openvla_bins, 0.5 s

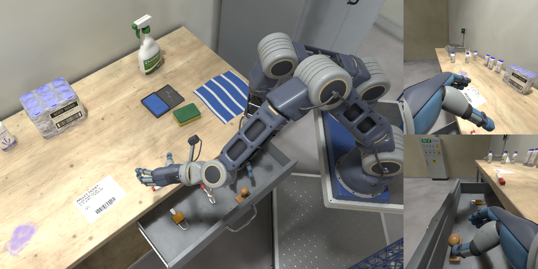R 145 158 1247, 26 94 23, -95 30 -12, 59, tips 13 4 105, 18 75 105, 3 76 105, -10 76 102. L -135 84 965, -46 -26 85, 84 -45 32, 81, tips 13 10 103, 18 -89 104, 3 -90 105, -11 -90 102. Camera 1240, 2 -55 -84

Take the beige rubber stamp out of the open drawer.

135 150 139 131 128 125 111 129 144 127 128 118 128 128 121 128 128 123 128 128 128 128 128 128 128 255 128 128 128 128 128 128 128 128 128 128 128 128
